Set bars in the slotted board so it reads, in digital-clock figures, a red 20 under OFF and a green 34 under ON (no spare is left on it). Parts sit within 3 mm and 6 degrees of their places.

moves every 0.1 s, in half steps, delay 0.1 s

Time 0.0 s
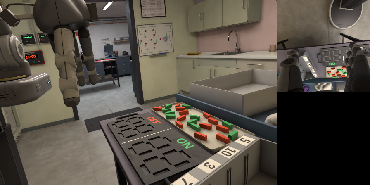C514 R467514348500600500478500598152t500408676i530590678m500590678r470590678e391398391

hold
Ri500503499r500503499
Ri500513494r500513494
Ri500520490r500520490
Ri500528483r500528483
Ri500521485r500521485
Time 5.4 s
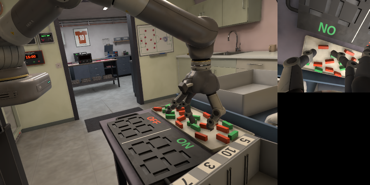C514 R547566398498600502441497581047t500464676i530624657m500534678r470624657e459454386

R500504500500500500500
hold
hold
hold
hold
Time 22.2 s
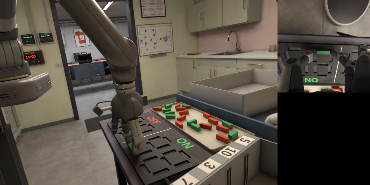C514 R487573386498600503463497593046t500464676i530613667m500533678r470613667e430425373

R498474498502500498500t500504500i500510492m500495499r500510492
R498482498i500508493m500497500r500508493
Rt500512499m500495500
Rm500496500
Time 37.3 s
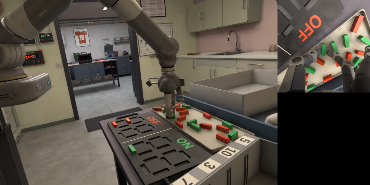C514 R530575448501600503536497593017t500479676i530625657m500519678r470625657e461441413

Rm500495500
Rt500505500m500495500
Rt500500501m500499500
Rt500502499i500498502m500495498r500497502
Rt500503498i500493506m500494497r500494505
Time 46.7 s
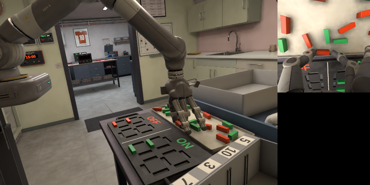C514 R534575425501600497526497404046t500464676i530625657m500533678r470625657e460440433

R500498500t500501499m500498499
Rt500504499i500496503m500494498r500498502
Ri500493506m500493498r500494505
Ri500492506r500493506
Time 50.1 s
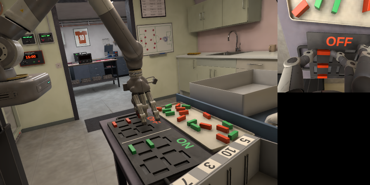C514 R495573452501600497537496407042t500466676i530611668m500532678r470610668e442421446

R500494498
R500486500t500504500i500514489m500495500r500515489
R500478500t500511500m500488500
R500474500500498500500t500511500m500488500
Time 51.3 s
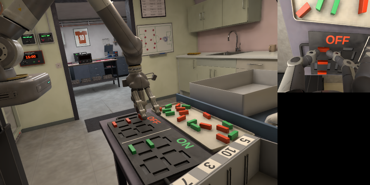C514 R495569451501600497537497407017t500477675i530623658m500517676r470620661e439418446

R500510500t500499501m500506502
R500510500
R500514500t500499502m500507503
R498516500m500506503
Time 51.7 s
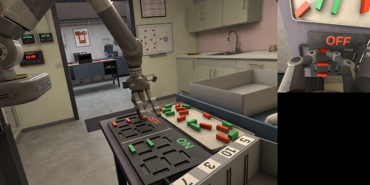C514 R495571452502600497537497407016t500478675i530624657m500517676r470624658e440419446

R498516498m500507503
R500516498t500498501m500507503
R500514498t500493501m500512503
R500506498t500483501m500522503
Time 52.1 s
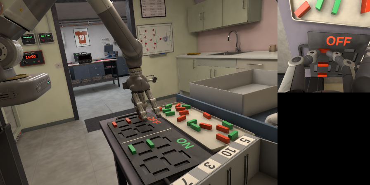C514 R495572452502600497537497407016t500478675i530624657m500518676r470624658e441420446

R498496498t500481501m500526503
R498494498t500486500m500525502
Rt500497500m500504500
Rt500502499m500494499
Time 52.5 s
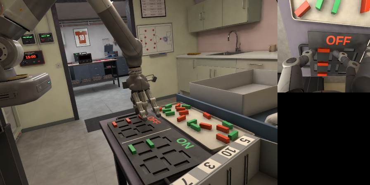C514 R495571451501600497537496407058t500461676i530624657m500543679r470624658e440419446

Rm500491499
Rm500494499
R500498500t500502500
R502488500m500498500
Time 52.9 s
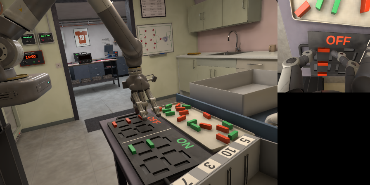C514 R495571452501600497537497407047t500464676i530624657m500534678r470624658e440419446

R507476496t500500501m500500501
R531476485502502498500t500499500m500501500
R561482470501504496500m500501500
R580490462503504495500
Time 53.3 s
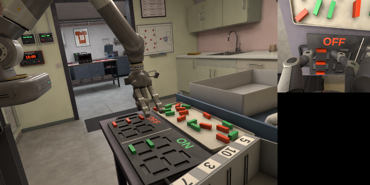C514 R500566449503600497536496407047t500464676i530624657m500534678r470624658e439418445

R591496457503504493500
R592500455502506491500
R594500455504506491500
R595500457504506491500
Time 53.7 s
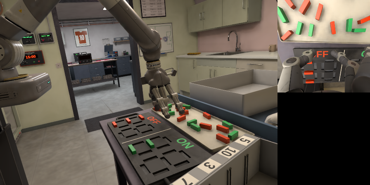C514 R520566440507600499533497406047t500464676i530624657m500534678r470624658e446423439

R594500455502506491500
R595500457502504489500e535540466
R594500455502504489500
R592500455502506489500
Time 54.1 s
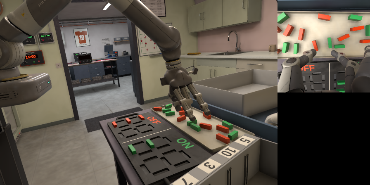C514 R541565430514599501529497404047t500464676i530624657m500534678r470624658e455433432

R593500457502506491500
R595500458502506491500
R592502455502506489500
R583508459502504489500
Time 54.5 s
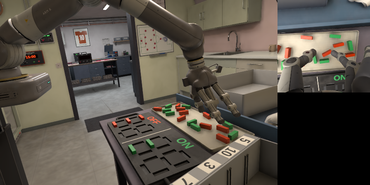C514 R562565420519598501524497403047t500464676i530624657m500534678r470624658e463446426

R569512468502504491500
R543516482
R521518493501500496500
R508512498
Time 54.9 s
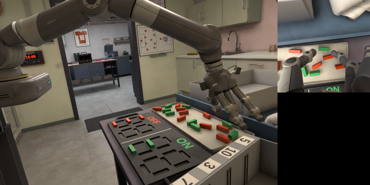C514 R575569414523597502522497403047t500464676i530624657m500534678r470624658e469460421

R502506500
R500504500
R498502500
hold
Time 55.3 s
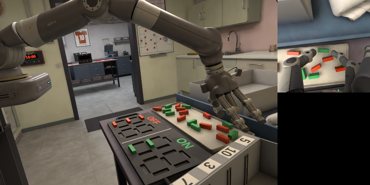C514 R576570414524597502522497403047t500464676i530624657m500534678r470624658e470462421

hold
R498518500
R498534500
R500530500
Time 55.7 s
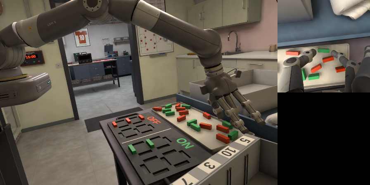C514 R575573414524597502522497403047t500464676i530624657m500534678r470624658e470462421

R500514500t500504500m500496500
R498504498t500510500m500495500
Rt500505500m500495500
R500498500t500499500m500498500
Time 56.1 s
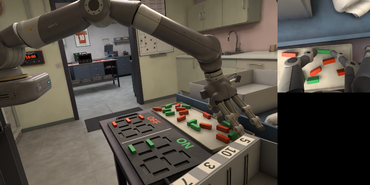C514 R575576414524597502522497403041t500468676i530624657m500532678r470624658e471465421

Rt500501499i500498502m500493498r500499501
Ri500493506m500492498r500495504
Rt500505499r500493506
R500498500i500492506r500494505
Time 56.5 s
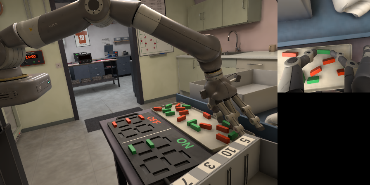C514 R575575414524597502522497403040t500467676i530620661m500530678r470621661e470464421

R500488500t500504499i500492506m500495499r500494505
R498474498i500492506r500497502
R480456494500498500500i500493504
R456444487500496500500i500496502m500495499
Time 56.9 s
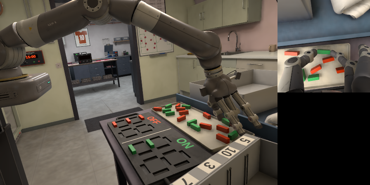C514 R575572413524597502522497403040t500467676i530611668m500530678r470614666e470462421

R428456479500494500500i500499500r500503497
R408478475500492502500r500505496
R400492475500492502500
R397498471500492502500i500501500
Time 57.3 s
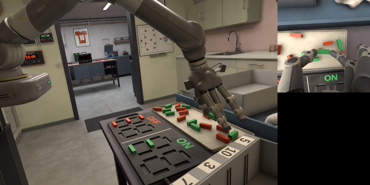C514 R558564409525597503527496404040t500467676i530609669m500530678r470610669e462443418

R397500471500492502500
R397500471500494502500
R398502473500494502500e453450461
R400504473500492502500
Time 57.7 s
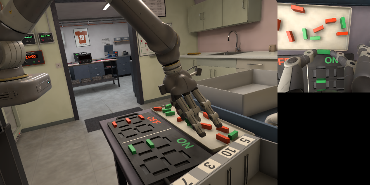C514 R535564403525597505532496405040t500467676i530610668m500530678r470611668e451428412

R410510475500492502500
R428518479500494502500
R457524489
R480522494
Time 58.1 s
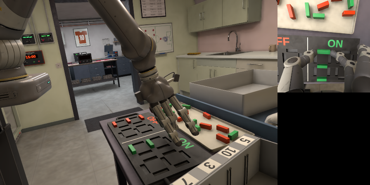C514 R517567398524597506537496407040t500467676i530610669m500530678r470611668e442420403

R494516499
R500506500
hold
R500502500
hold
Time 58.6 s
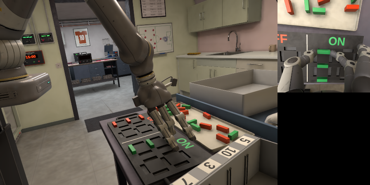C514 R516569397524597506537496407040t500467676i530610669m500530678r470611668e443421402

hold
hold
R500510500500498500500
R500518498502496498500
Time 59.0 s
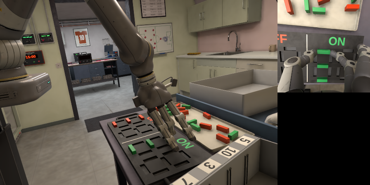C514 R516570397524597506537496407040t500467676i530610669m500530678r470611668e443422402

R500518498
R500512498t500502499i500501499m500497499
R500508502t500501500i500501500m500499500r500502499
R500506500t500499500i500500501m500501500r500501500
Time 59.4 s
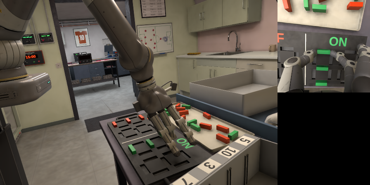C514 R516573397524597507539497408040t500467676i530610668m500531678r470611668e445424399

R500504500t500497500i500499501m500502500
R500502500t500496501i500499500m500503500
R498496500i500499500
R500490502498500502500t500503501i500517486m500495500r500514488
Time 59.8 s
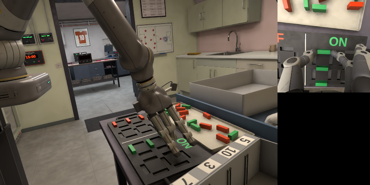C514 R516573397524597507539497408045t500466676i530606671m500534678r470611669e445424399

R505480503494502511500t500512500m500487500r500514488
R509472502492504518500t500509500m500491500
R507480505493502514500t500505499i500509493m500495498r500506495
Rt500503500i500507494m500496500r500506494
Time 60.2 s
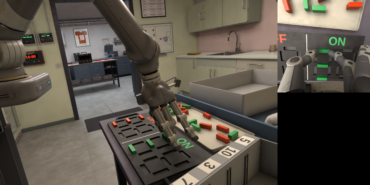C514 R517569398516599503538497407028t500473676i530618663m500524678r470619662e446423406

Rt500502499m500496499r500505495
Rt500503499i500499500m500495499r500501499
R500500500500500502500t500501500i500501499m500499500r500505496
R500504500496500511500t500504499i500499501m500496499r500504496
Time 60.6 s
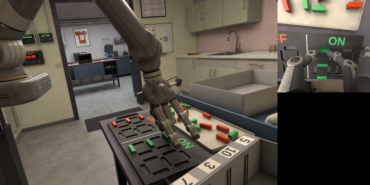C514 R516569398515599502538497407021t500476675i530622659m500520677r470619662e446423409

R504510499492502518500t500500501i500502498m500500501r500506495
R505512505493500514500t500504499i500498502m500494498r500502498
R501512504t500500501i500502498m500502501r500505496
R496514501m500504501r500505496
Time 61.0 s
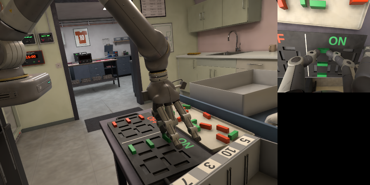C514 R517570398505600498538496407016t500478675i530623658m500517676r470621661e450426414

R496518501i500501499m500506503
R498520500i500503497m500507503r500502498
R498518500m500508504
R498516498t500498501m500509504
